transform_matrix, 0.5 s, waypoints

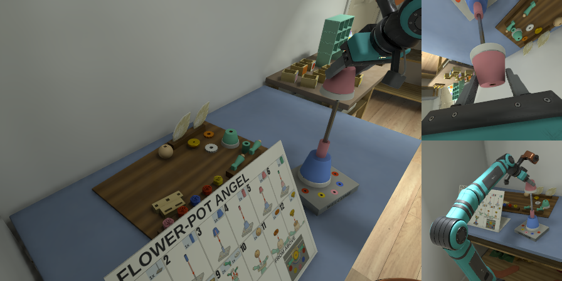R 535 -26 355, 59 -33 -74, 50 87 0, 58. Base. Camera 309 607 586, 59 -56 -58, -68 -73 1
matrix: -0.641 0.496 0.586 0.535 0.368 0.869 -0.332 -0.026 -0.674 0.003 -0.739 0.355; gripper: 0.058
base: 0.000 0.000 0.000

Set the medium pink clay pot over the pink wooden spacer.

matrix: -0.640 0.497 0.586 0.528 0.367 0.868 -0.335 -0.031 -0.675 0.001 -0.738 0.215; gripper: 0.051
